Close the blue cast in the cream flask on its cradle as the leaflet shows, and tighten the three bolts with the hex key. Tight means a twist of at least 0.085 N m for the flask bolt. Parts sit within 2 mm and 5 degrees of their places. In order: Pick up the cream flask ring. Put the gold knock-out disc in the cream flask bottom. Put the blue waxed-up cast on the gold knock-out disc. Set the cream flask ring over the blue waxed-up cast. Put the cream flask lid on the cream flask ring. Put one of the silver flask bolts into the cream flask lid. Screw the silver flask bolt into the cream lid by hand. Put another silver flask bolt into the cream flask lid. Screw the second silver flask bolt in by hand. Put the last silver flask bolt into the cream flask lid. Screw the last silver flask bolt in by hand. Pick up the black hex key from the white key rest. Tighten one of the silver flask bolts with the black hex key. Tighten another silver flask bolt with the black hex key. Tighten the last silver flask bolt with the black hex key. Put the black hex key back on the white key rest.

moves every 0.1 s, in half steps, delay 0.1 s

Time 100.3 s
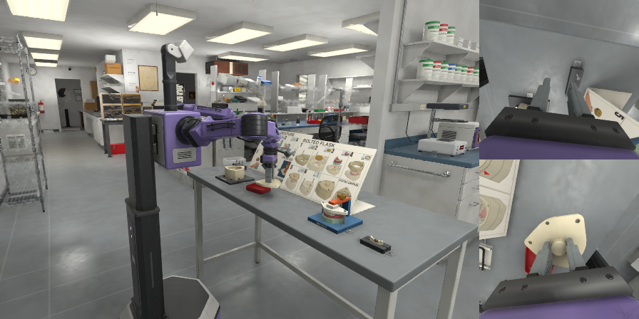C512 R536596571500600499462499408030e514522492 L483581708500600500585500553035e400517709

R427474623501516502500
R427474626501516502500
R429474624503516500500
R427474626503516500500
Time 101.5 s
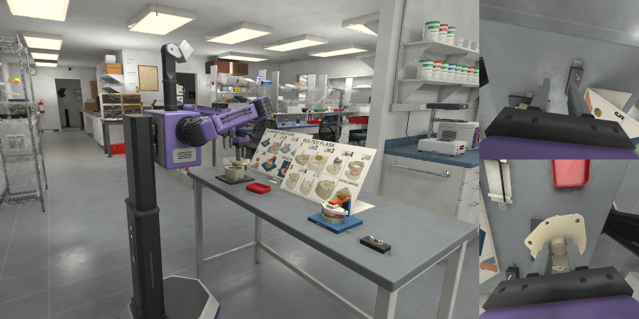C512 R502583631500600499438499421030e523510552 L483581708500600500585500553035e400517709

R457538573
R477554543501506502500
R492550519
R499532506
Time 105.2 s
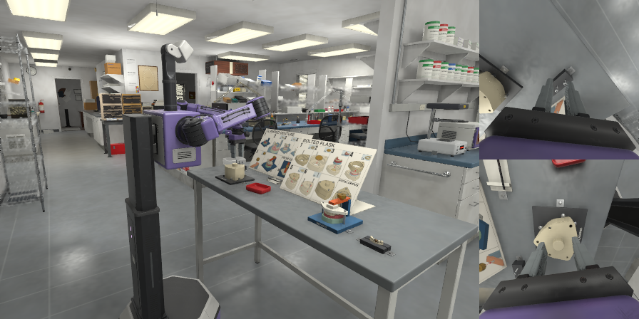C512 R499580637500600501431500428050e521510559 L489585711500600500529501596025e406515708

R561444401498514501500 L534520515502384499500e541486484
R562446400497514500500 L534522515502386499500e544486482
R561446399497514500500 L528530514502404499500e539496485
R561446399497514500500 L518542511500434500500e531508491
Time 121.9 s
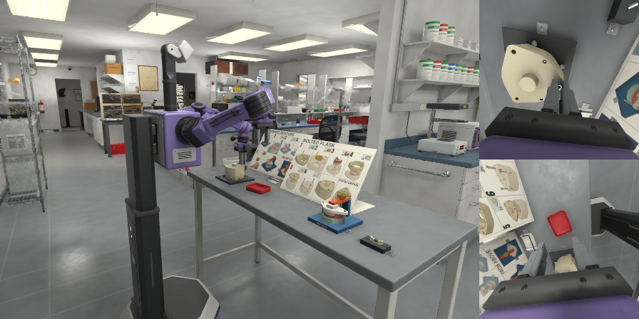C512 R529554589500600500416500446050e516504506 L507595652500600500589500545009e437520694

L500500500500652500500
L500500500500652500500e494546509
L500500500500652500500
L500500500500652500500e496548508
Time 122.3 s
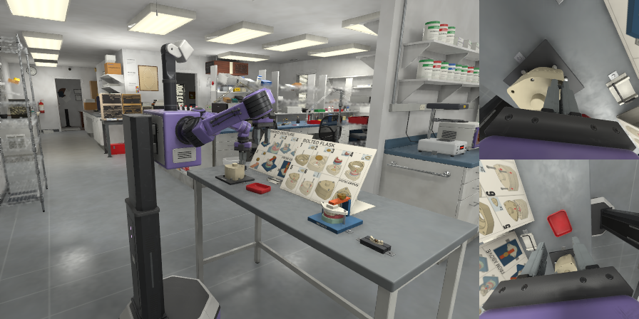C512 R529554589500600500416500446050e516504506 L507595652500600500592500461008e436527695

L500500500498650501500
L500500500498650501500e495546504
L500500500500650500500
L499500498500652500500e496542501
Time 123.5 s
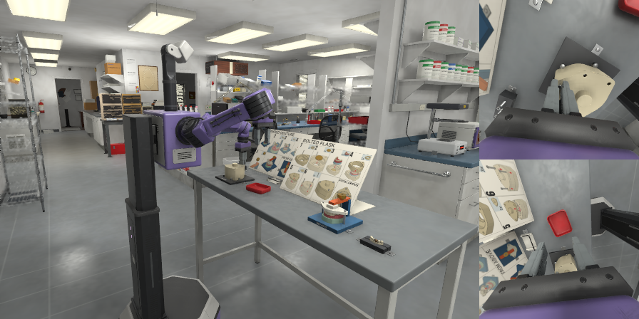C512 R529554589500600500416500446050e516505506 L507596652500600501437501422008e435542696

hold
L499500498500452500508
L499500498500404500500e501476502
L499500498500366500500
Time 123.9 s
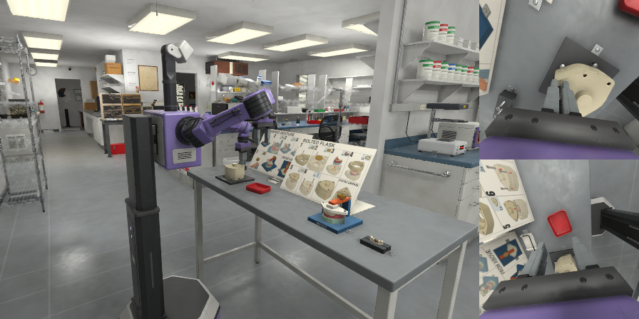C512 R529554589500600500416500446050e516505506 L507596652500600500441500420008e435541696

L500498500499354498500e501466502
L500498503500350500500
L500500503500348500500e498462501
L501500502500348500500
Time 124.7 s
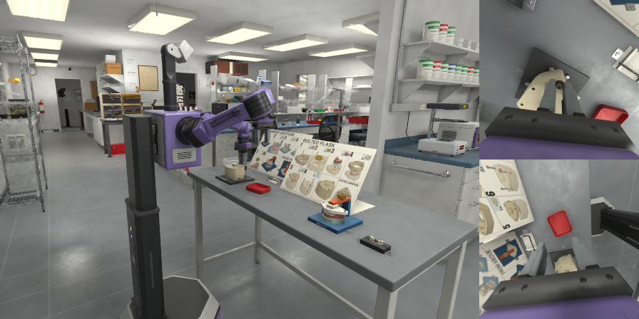C512 R529554589500600500416500446050e516505506 L507596652500600500584500446016e436529696

L500500500500348500500
L500500500500350500500e506460488
L500500500500350500500
L498498501500348500500e505456484
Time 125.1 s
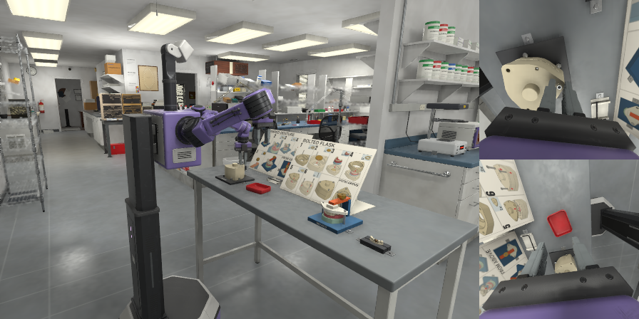C512 R529554589500600500416500446050e516504506 L507596652500600500596500529016e436522694

L498498501500348500500
L500498500500348500500e504454479
L500500500500348500500
L500500500498348501500e506456475
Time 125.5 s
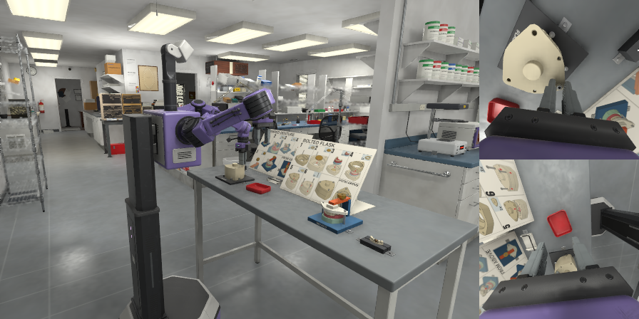C512 R529554589500600500416500446050e516504506 L507596652500600500541500591016e437514691

L500500500498348501500
L500498500500348500500e506454468
L500498500500348500500
L500500500500350500500e505452461
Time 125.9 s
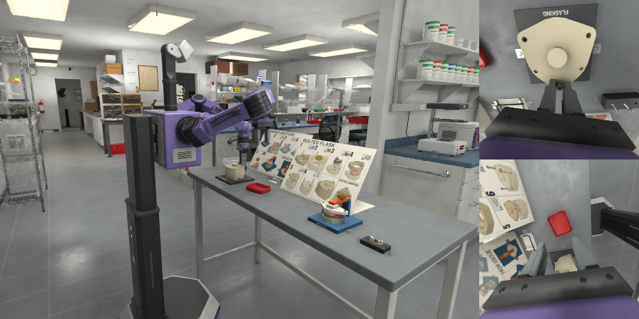C512 R529554589500600500416500446050e516504506 L507596652500600500457500590016e438506686

L498500501500350500500
L498500501500350500500e508454454
L500498500500356500500
L500498500500396500500
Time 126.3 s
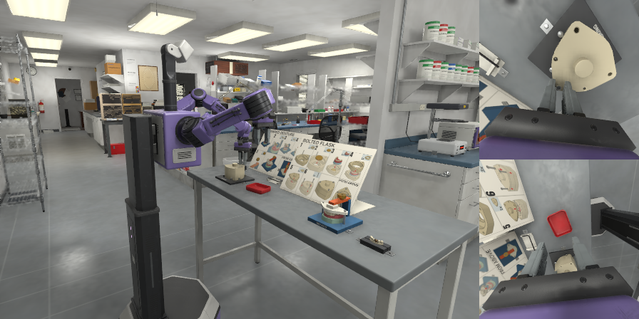C512 R529554589500600500416500446050e516504506 L507596652500600500404500527016e440498679

L500498500500442500500
hold
hold
hold
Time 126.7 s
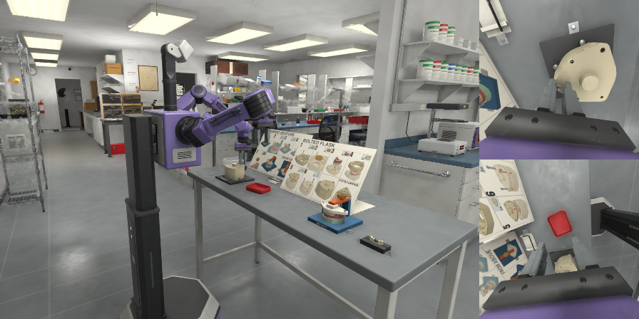C512 R529554589500600500416500446050e516504506 L507595652500600500402500482016e440494674

hold
L500500500502500499496
hold
L500500500500500500497
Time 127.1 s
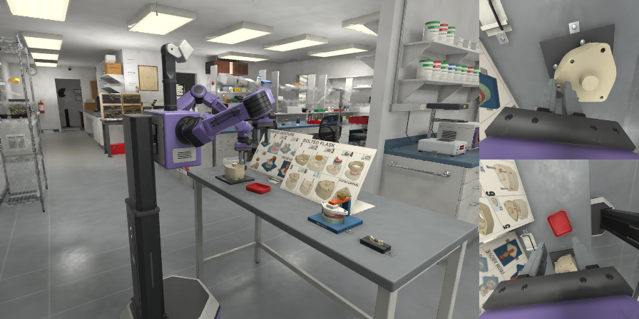C512 R529554589500600500416500446050e516504506 L507595652500600500402500481012e440494674

hold
L500500500500500500497
hold
L500500500500526500500e496512515
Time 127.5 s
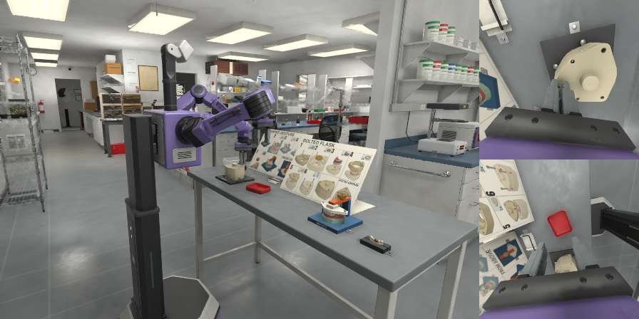C512 R529554589500600500416500446050e516504506 L507595652500600500402500481009e440494674

L500500500500572500500
L500500500500614500500e492540549
L500500500500638500500
L500500500498648501500
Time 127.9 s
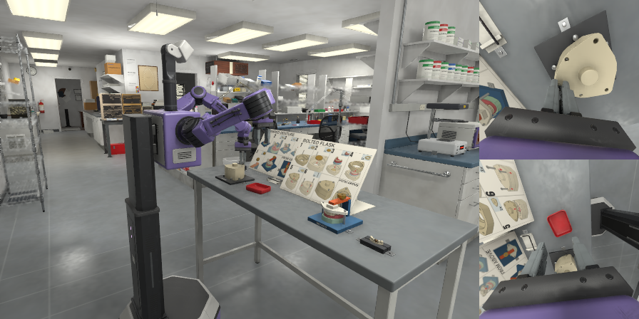C512 R529554589500600500416500446050e516505506 L507596652500600501401500512009e440497678

L500500500498650501500e491552547
L500500500498650501500
L500500500500650500500e491556542
L500500500499652498500
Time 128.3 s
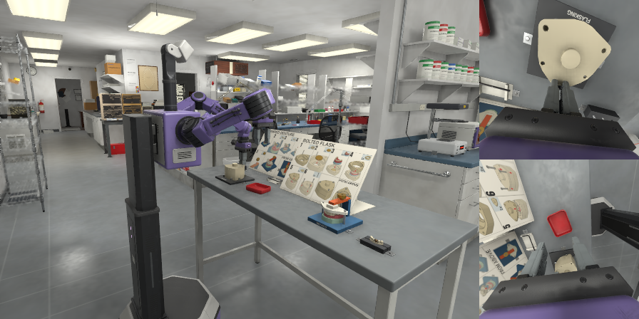C512 R529554589500600500416500446050e516504506 L507596652500600500443500582009e439505685

L500500500499652498500
L498500501500652500500e493550528
L497500500500650500500
L499500498500650500500e494550522
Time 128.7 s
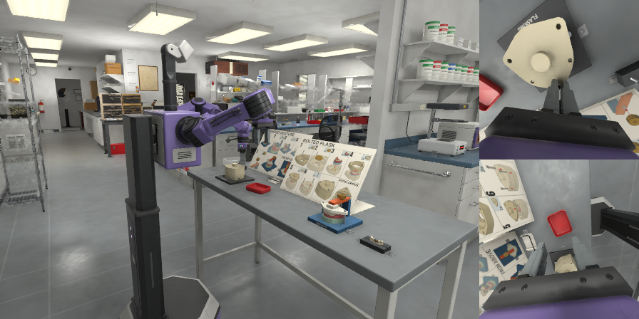C512 R529554589500600500416500446050e516504506 L507596652500600500525500597009e437513691

L499500498500652500500
L499500498500652500500e495548516
L500500500500652500500
L500500500500652500500e498550511
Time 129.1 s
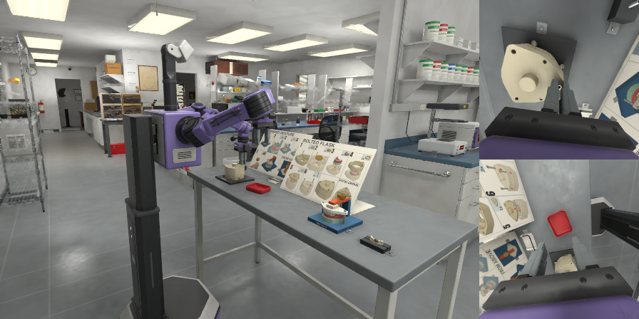C512 R529554589500600500416500446050e516504506 L507596652500600500590500544008e436520694

L500500500500652500500
L500500500500652500500e494544509
L500500500500650500500e495542506
L500500500500650500500
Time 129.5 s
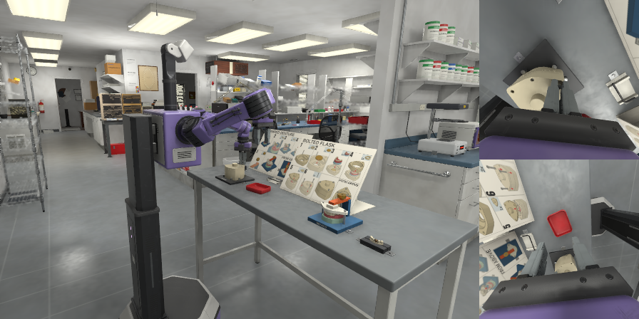C512 R529554589500600500416500446050e516504506 L507596652500600500592500461008e436528695

L500500500500652500500e496544505
L500500500500652500500
L500500500500652500500e496546501
L500500500500652500500
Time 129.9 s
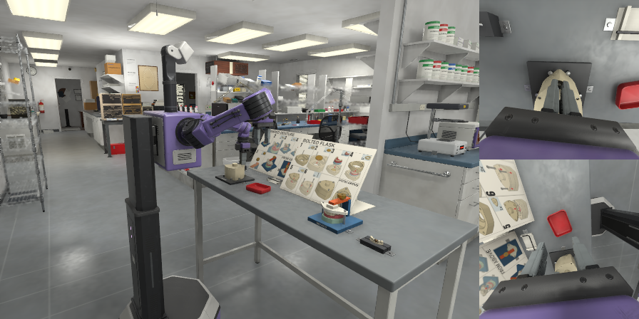C512 R529554589500600500416500446050e516505506 L507596652500600500531500405008e436535696

L499500498500652500500e493546500
L497502500500626500500
L497502500500580500500
hold
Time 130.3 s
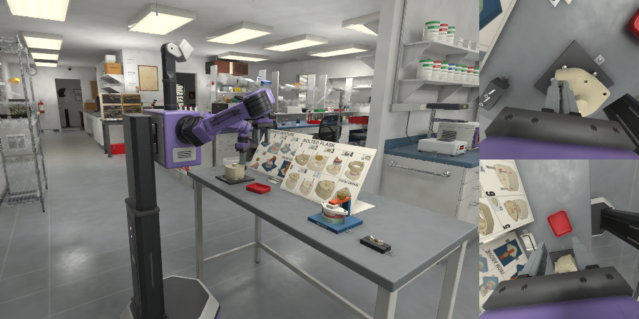C512 R529554589500600500416500446050e516504506 L507596652500600501450501413008e435541696

hold
hold
L499502498498500501500
hold
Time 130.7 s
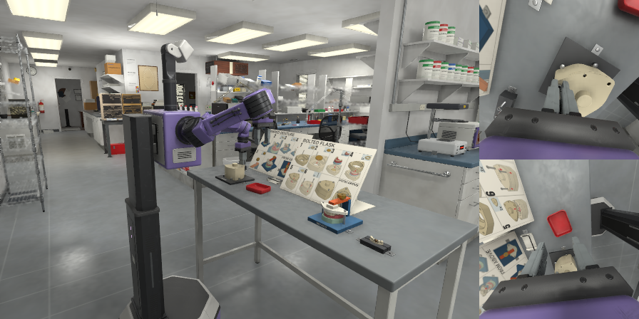C512 R529554589500600500416500446050e516504506 L507596652500600501437501423008e435543696

hold
L499502498500452500509
L499502498500404500500e498478504
L497502500500366500500
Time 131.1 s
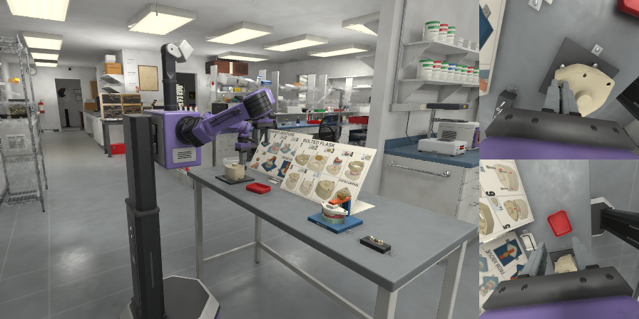C512 R529554589500600500416500446050e516504506 L507596652500600500440500420009e435542696

L500500500500352500500e500464503
L500498500500350500500
Re498498501 L500498500500348500500e502460499
L500498500500348500500
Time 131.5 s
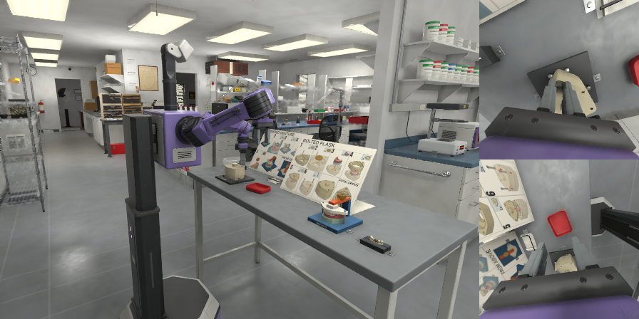C512 R529554589500600500416500446050e516504506 L507596652500600500514500401017e435536696

L498500501500348500500e500458497
L500498500500348500500e502460496
L498500501500348500500
L500498500500348500500e504458492
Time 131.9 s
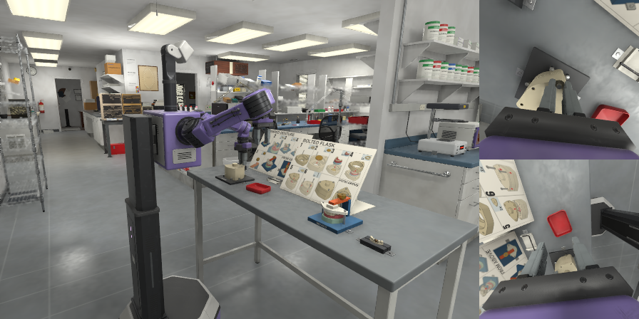C512 R529554589500600500416500446050e516504506 L507596652500600500584500446017e436529696

L498502501500348500500
L500500500500348500500e504460489
L500498500500350500500
L500498500500350500500e504456485
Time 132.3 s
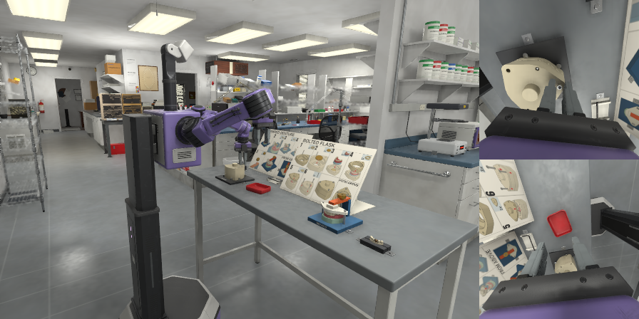C512 R529554589500600500416500446050e516504506 L507596652500600500596500529017e436522694

L501498502500348500500
L500500500500348500500e504454479
L500498500500348500500
L500500500500348500500e505456476
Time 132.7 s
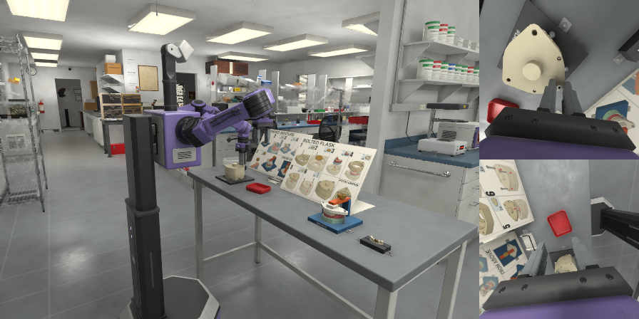C512 R529554589500600500416500446050e516504506 L507596652500600500541500591017e437515691

L500498500500348500500
L500500500500348500500e505454471
L500498500500350500500
L500500500499350498500e505452464
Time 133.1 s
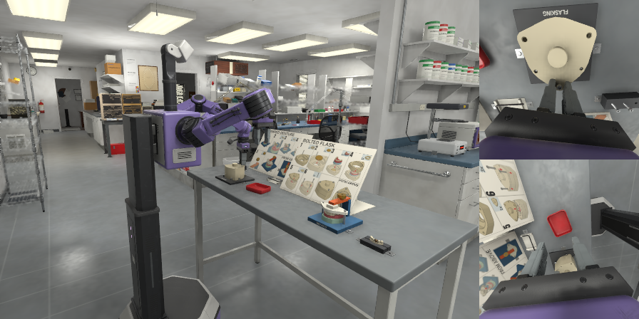C512 R529554589500600500416500446050e516504506 L507596652500600500457500590017e438507687

L500500500499348498500
L498500501500348500500e506454455
L498498501500356500500
L501498502500396500500
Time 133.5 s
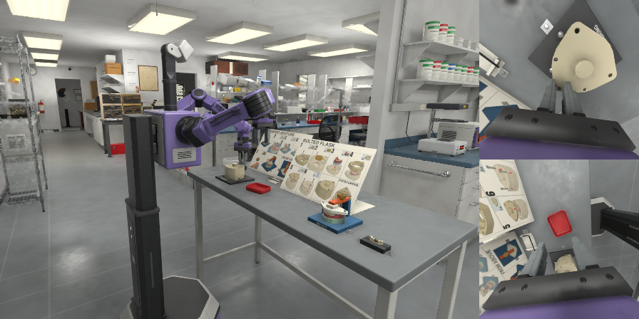C512 R529554589500600500416500446050e516504506 L507596652500600500404500527017e440499680

hold
L501500502500478500500
L498500501
hold
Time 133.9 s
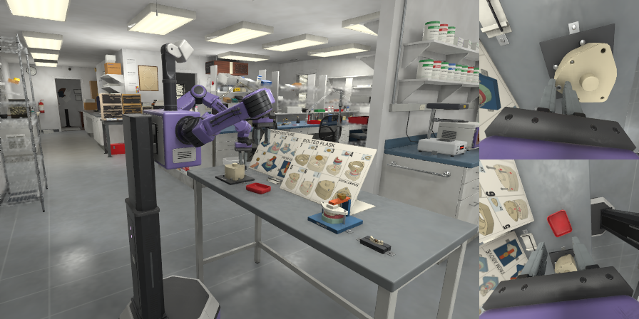C512 R529554589500600500416500446050e516504506 L507596652500600500402500482017e440495675

hold
L500500500500500500496
hold
L500500500
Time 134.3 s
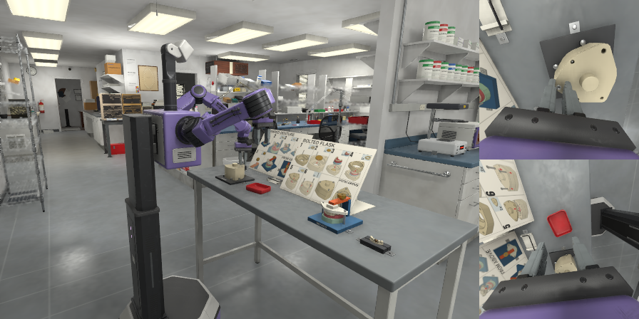C512 R529554589500600500416500446050e516504506 L507596652500600500402500481013e440495675

L500500500500500500497
hold
L500500500500502500497
hold
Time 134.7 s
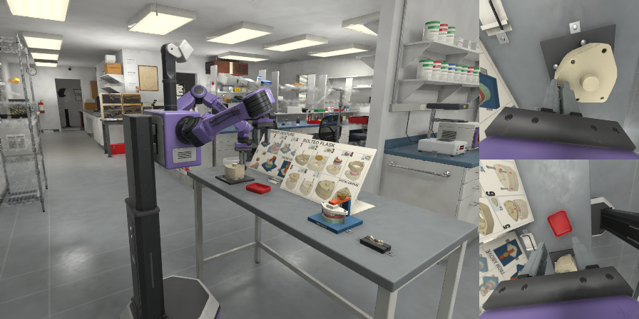C512 R529554589500600500416500446050e516504506 L507596652500600500402500481009e440495675

hold
L499500498500526500500e496510515
L499500498500570500500
L499500498500612500500e491538544
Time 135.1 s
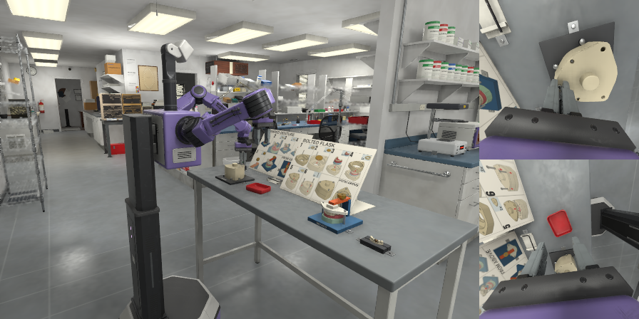C512 R529554589500600500416500446050e516504506 L507596652500600500401500488009e440495675

L499500498500638500500
L500500500500648500500e490550550
L500500500500650500500
L500500500500652500500e491554544
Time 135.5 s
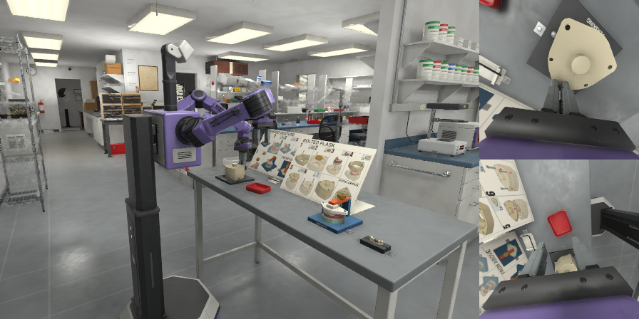C512 R529554589500600500416500446050e516504506 L507596652500600500420500560009e439501682

L500500500500652500500
L500500500498652501500e491552534
L498500501498650501500
L498500501500650500500e493552528
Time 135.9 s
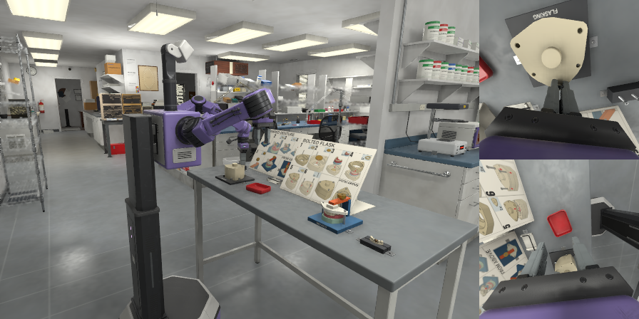C512 R529554589500600500416500446050e516504506 L507596652500600500493500600009e438509688

L500500500500652500500
L500500500500652500500e494552522
L500500500500652500500
L500500500500650500500e495548516
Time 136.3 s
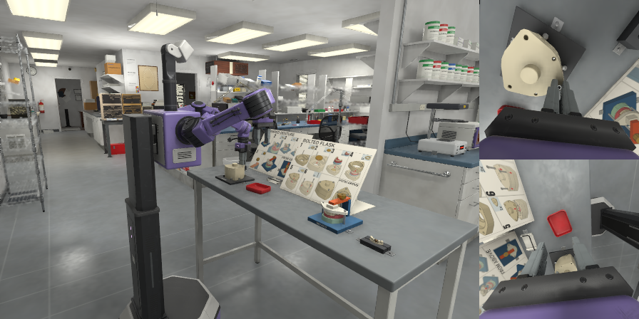C512 R529554589500600500416500446050e516504506 L507596652500600500571500570009e437517692

L500500500500652500500
L500500500500652500500e494544512
L500500500500652500500e497548510
Re503504500 L499500498500652500500
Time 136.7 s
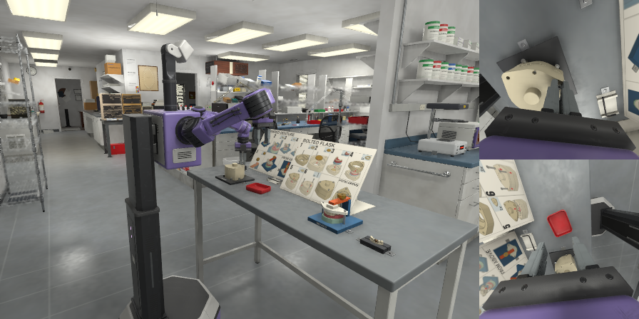C512 R529554589500600500416500446050e516504506 L507596652500600500600500492008e436525695

L499500498500650500500
L499500498500650500500
L499500498500652500500e497542502
L499500498500652500500
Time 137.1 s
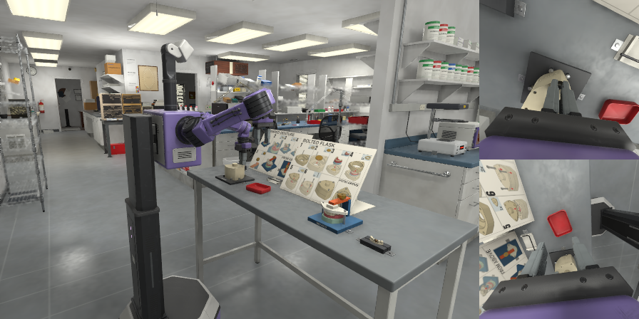C512 R529554589500600500416500446050e517504506 L507596652500600501560500420008e436532696

L500500500498652501500e494546502
L498500501498652501500
L498500501500652500500e494544499
L500500500500626500500
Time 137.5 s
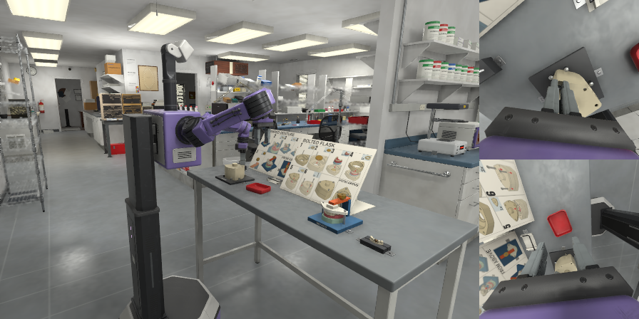C512 R529554589500600500416500446050e517504506 L507596652500600500478500403008e435539696

L499500498500580500500
hold
hold
hold
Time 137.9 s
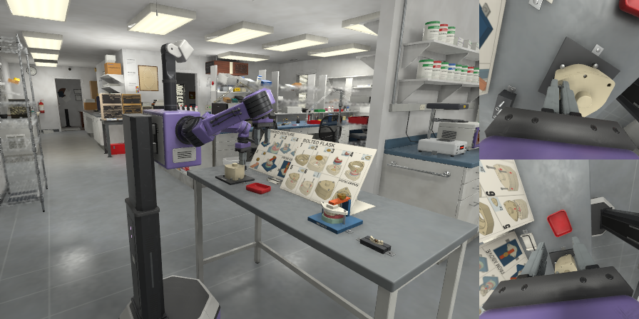C512 R529554589500600500416500446050e517504506 L507596652500600500437500422008e435543696

hold
L499500498500500500517
hold
hold
